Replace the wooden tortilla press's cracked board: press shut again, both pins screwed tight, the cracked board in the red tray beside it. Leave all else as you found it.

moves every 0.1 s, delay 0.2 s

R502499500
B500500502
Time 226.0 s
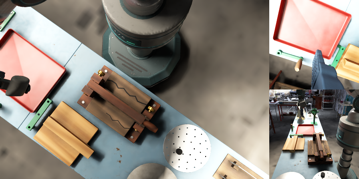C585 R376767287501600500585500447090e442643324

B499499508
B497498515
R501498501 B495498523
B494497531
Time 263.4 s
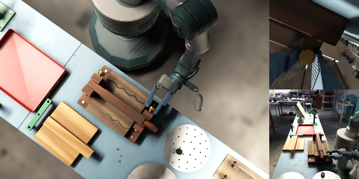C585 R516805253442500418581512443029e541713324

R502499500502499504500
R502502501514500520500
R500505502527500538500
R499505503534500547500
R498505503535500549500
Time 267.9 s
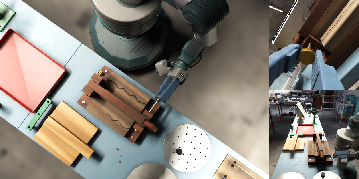C585 R522809269443499418472594519029e552715331

R499505499493500505500
R499504499495500504500
hold
R499500501499500500500
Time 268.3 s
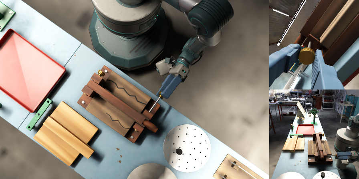C585 R523811270443490418467594511029e555724327

hold
hold
hold
hold
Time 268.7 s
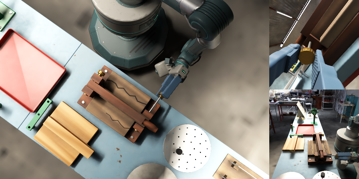C585 R523812270444488418466594509029e556725327

R499499501
hold
R498499500
hold
hold
R499499500500501500517
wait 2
R499499501
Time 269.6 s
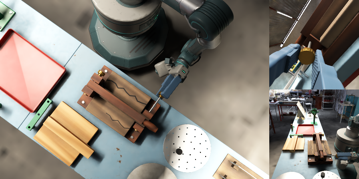C585 R523812270443487419466593509033e556725327

hold
hold
R499501501
R498504502
R502504508
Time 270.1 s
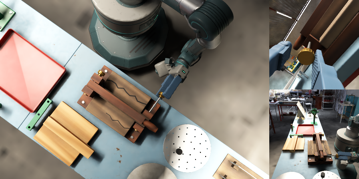C585 R523812270443488419466594510046e556725327

R509502516
R516497522502502499500
R520492522504505496500
R518484513508509491503
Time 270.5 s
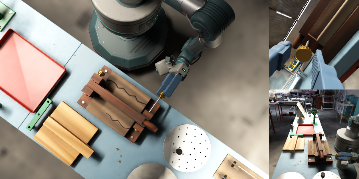C585 R525814274443488419466594510046e560726331

R512476497514514484500
R507471484519515478500
R506470477520512475500
R502473471519508475500
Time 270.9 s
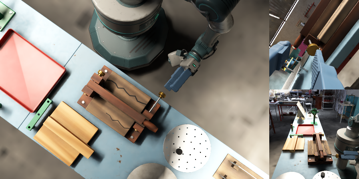C585 R532808278433505426480595525049e557712340

R496477464516505475500
R488482458511504477500
R481487456507503482500
R478494459504502487500
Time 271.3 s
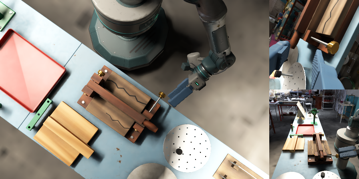C585 R532796263435553446523582553049e530689346

R479500464502501491500
R481506473501501494500
R484511483
R490510492
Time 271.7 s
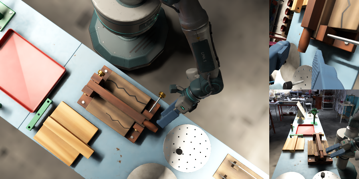C585 R524795246444568452539572557049e522690340

R496505498
R499500502
hold
hold
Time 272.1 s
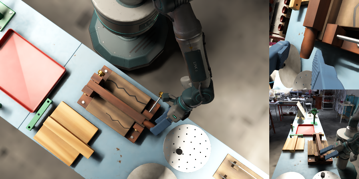C585 R520799242445569453540571557049e521691337

hold
hold
hold
hold
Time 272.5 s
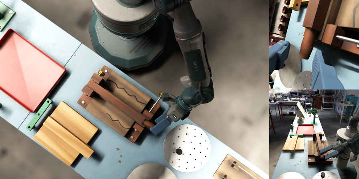C585 R520799243445569453540572557049e521691337

R496504499499500500500
R491509496499500500496
R487512492
R487511490500499500491
